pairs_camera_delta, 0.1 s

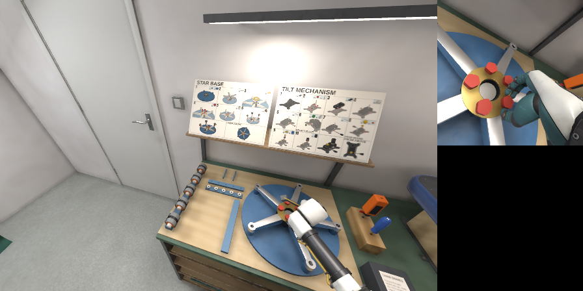R 387 342 732, 1 82 57, 60 -46 65, 29, tips 15 25 124, 23 69 125, 7 69 125, -10 40 66, -21 38 58. Base. Head -13 35. Camera 817, 0 -82 -58

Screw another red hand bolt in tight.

position x=+0 y=-1 z=-1 rotation rx=+0.5 ry=-7.7 rz=-4.7 grip=+1 thumb thumb_x=-1 thumb_y=+0 thumb_z=+0 index index_x=+0 index_y=+0 index_z=+0 middle middle_x=+0 middle_y=+0 middle_z=+0 ring ring_x=+0 ring_y=+0 ring_z=+0 little little_x=+0 little_y=+1 little_z=+1 | base forward=+0 left=+0 turn_left=+0.0
